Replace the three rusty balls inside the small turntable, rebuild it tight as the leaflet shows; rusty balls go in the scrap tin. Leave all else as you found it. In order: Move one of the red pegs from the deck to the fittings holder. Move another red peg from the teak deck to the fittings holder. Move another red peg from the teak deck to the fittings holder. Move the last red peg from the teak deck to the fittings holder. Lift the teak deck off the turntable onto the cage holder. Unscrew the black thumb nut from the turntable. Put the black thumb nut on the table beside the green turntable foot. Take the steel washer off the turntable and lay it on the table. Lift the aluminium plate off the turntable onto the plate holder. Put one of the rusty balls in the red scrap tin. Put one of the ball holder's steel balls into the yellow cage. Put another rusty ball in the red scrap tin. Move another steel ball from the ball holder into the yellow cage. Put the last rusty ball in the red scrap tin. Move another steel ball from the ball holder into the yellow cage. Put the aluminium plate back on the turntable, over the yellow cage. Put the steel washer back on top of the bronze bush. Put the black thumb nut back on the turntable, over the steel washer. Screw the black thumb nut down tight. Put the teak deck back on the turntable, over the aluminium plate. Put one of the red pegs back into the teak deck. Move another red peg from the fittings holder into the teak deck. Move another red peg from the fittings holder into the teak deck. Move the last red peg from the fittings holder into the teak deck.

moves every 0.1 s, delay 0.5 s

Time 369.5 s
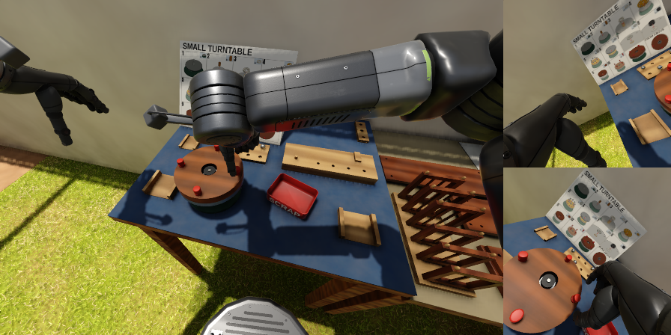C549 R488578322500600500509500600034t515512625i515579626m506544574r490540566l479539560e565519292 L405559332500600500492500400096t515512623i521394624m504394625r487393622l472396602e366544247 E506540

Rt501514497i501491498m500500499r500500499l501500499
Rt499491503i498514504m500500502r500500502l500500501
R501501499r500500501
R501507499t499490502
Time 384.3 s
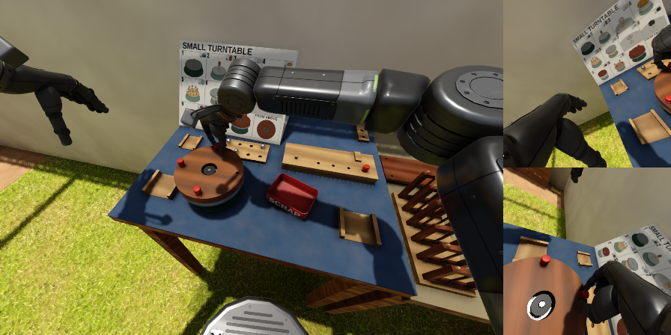C549 R473585343500600500432500573010t515528624i515563625m507544574r490541566l479539560e564533296 L405558332500600500492500400096t515512623i521394624m504394625r487393622l472396602e366544247 E506540

Rt501517494i503479493m500500498r500500497l500500498
Rt503528487i506469485m500500497
Rt504532485i507467483m500500497r500500497l501500497
Rt504533485i507467483m500500497r500500497
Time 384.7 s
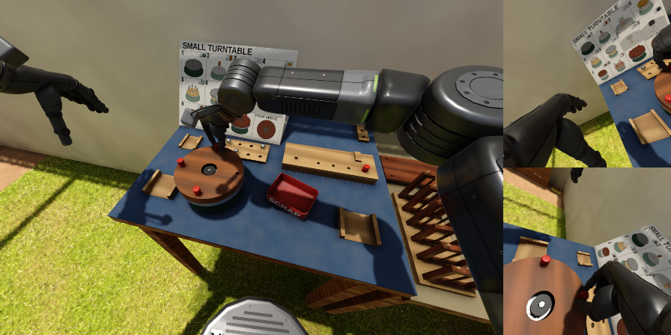C549 R473585343500600500432500573007t515531625i516561626m507544574r490541566l479539560e564533296 L405558332500600500492500400096t515512623i521394624m504394625r487393622l472396602e366544247 E506540

Rm500500497l501501498
R501495499m500500497r500500497l500500498
R501491499m500500497l500500498
R501484498t504533484m500500497r500501497l500500498
R502478499
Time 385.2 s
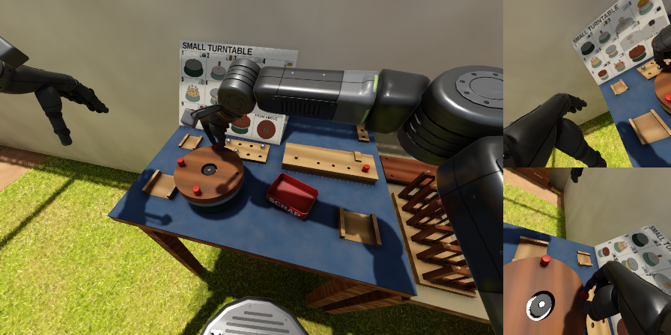C549 R473586343500600500432500573003t515533624i516558625m507544571r490541563l479539557e564533296 L405558332500600500492500400096t515512623i521394624m504394625r487393622l472396602e366544247 E506540

R509474498m500500497r500501497l500501498
R520476498
R540490496
R557502497i507467482m500501498r500501499l500501499e550503489
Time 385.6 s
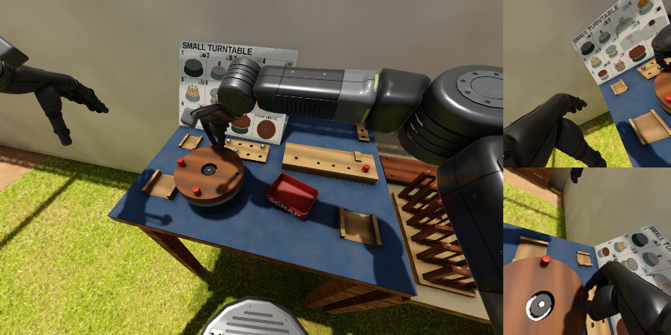C549 R473585343500600500432500573003t515533624i516558625m507544568r490541560l479540555e564532296 L405558332500600500492500400096t515512623i521394624m504394625r487393622l472396602e366544247 E506540

R572508496e562506483
R577508495e563508478
R578507494e562512473
R578507495e558513469
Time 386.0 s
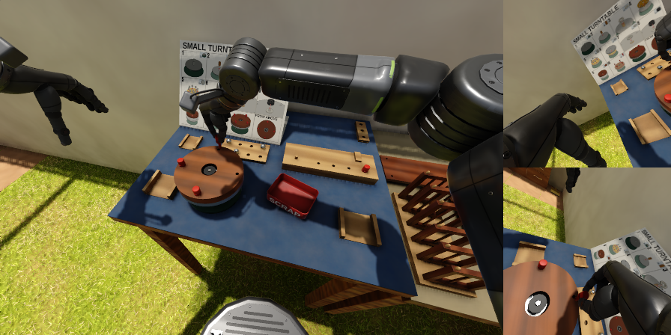C549 R476577343500600500432499573003t515533624i516558625m507544564r490542557l478541552e567529295 L405558332500600500492500400096t515512623i521394624m504394625r487393622l472396602e366544247 E506540

R578507495e553512466
R578508495
R579508495
R579507496
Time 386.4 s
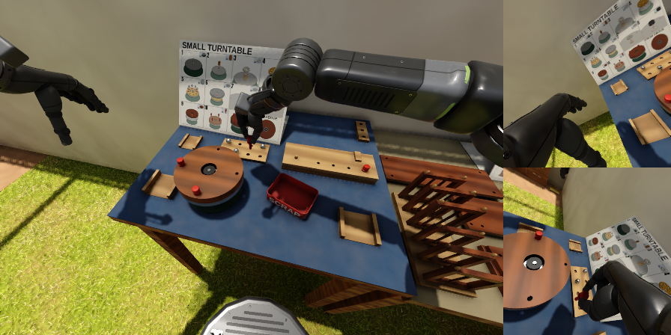C549 R500578342500600500432499573003t515533624i516558625m507545563r490542556l478541551e588531289 L405558332500600500492500400096t515512623i521394624m504394625r487393622l472396602e366544247 E506540

R576506496e534513461
R570506496e526509466
R560508496e520508471
R546511496e514508478
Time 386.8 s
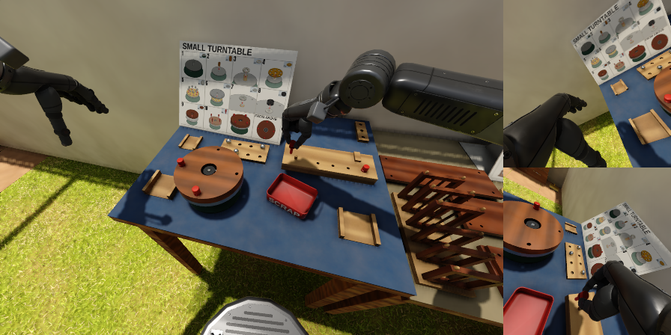C549 R525581342500600500432499573003t515533624i516558625m507545563r490542556l478542551e609536277 L405559332500600500492500400096t515512623i521394624m504394625r487393622l472396602e365544247 E506540

R528516498
R515519499
R506515499
R502506499
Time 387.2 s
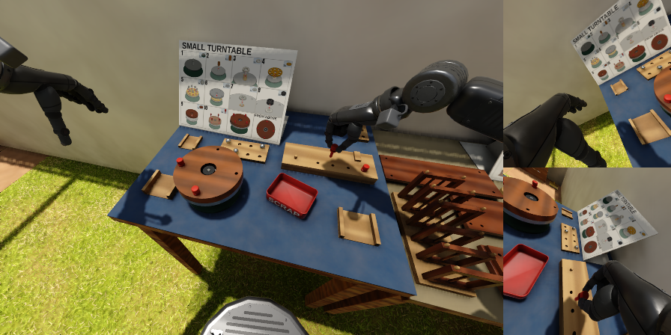C549 R557584340499600500432499573003t515533624i516558625m507545563r490542556l478542551e623541263 L404558332500600500492500400096t515512623i521394624m504394625r487393622l472396602e365544247 E506540

hold
hold
hold
hold
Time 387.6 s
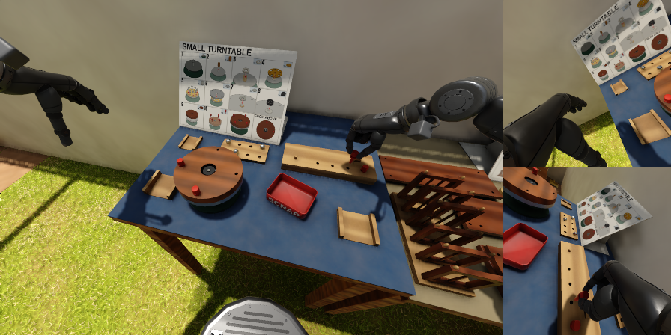C549 R570591340500600500431500573003t515533624i516558625m507545563r490542556l478542551e627545257 L404559332500600500492500400096t515512623i521394624m504394625r487393622l472396602e365544247 E506540

hold
hold
R500499500
hold
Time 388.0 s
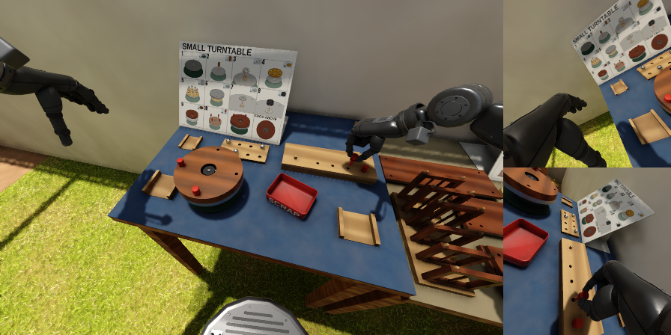C549 R571593340500600500432500573003t515533624i516558625m507545563r490542556l478542551e627546256 L405559332500600500492500400096t515512623i521394624m504394625r487393622l472396602e365544247 E506540

Rt505532485r500501499
R500499499
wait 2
R500502498
R500506498
R500507498
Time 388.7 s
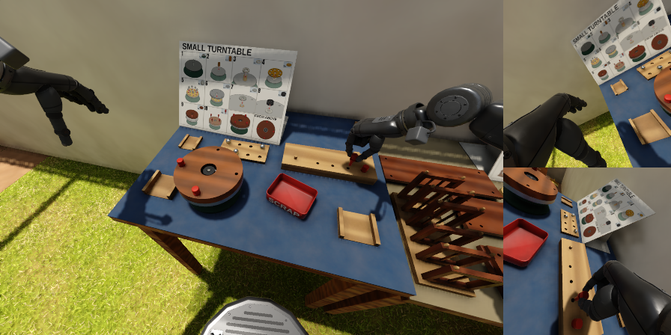C549 R571593340500600500432500573003t515533624i516558625m507545563r490543556l478542551e627546257 L405559332500600500492500400096t515512623i521394624m504394625r487393622l472396602e365544247 E506540

R500505499
R500504499
R500504499
R500504499
R501504499
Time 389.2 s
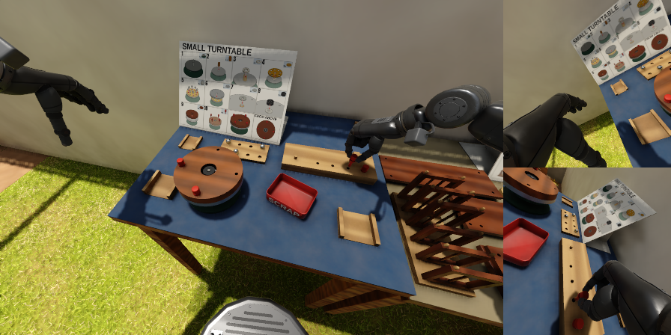C549 R570594340500600500432500573003t516533624i516558625m507545563r490543556l478542551e627546256 L405559332500600500492500400096t515512623i521394624m504394625r487393622l472396602e365544247 E506540

hold
hold
hold
R500503499
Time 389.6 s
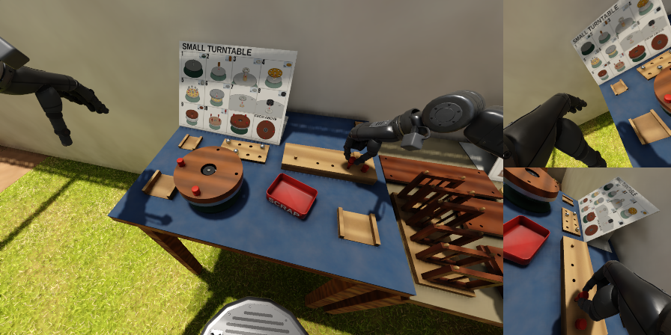C549 R570596340500600500432500573003t516533624i516558625m507545563r490543556l478542551e627547256 L405559332500600500492500400096t515512623i521394624m504394625r487393622l472396602e365544247 E506540

R500508499
R500512499
R500511499
R500507499
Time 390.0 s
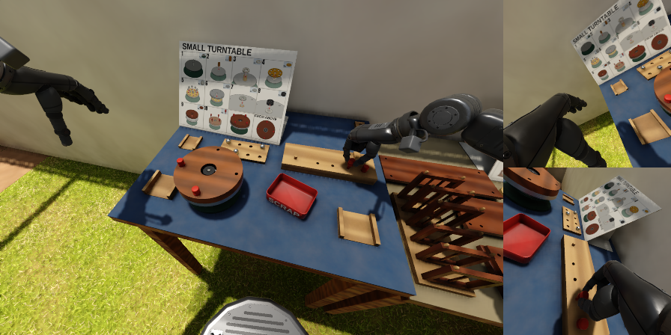C549 R570597340500600500432500573003t516533624i516558625m507545563r490543556l478542551e627547256 L405559332500600500492500400096t515512623i521394624m504394625r487393622l472396602e365544247 E506540

hold
hold
hold
Rt502517494i503482493
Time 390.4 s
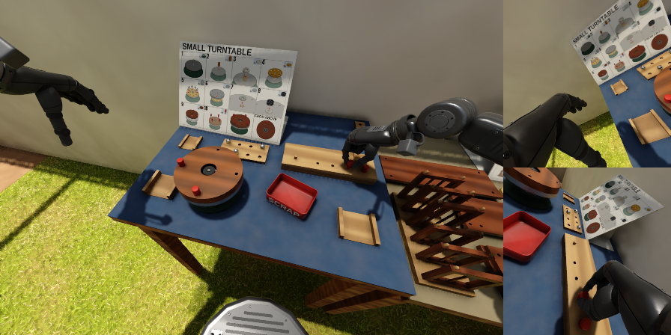C549 R570600340500600500432500573003t516533624i516558625m507545563r490543556l478542551e627548256 L405559332500600500492500400096t515512623i521394624m504394625r487393622l472396602e365544247 E506540

Rt501500500i500499500
Rt500499500i500501500
Rt500499500i500501500
Rt500499500i500502500
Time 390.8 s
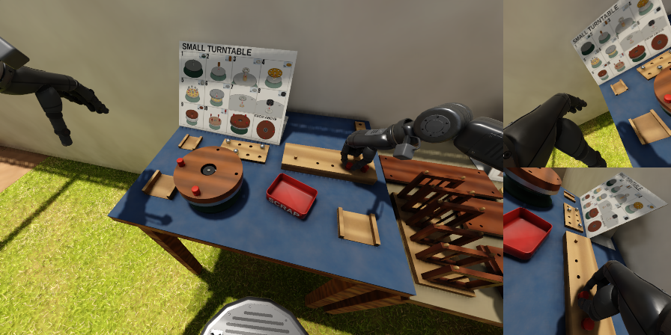C549 R570602340500600500432500573003t516533624i516558625m507545563r490543556l478542551e627549257 L404559332500600500492500400096t515512623i521394624m504394625r487393622l472396602e365544247 E506540

Rt500498500i500502500
Rt500493499i499509499m500499504r500498504l500499501
Rt500492500i499509500m500500505l501498505
Rt500495500m500499504r500498507l500499504
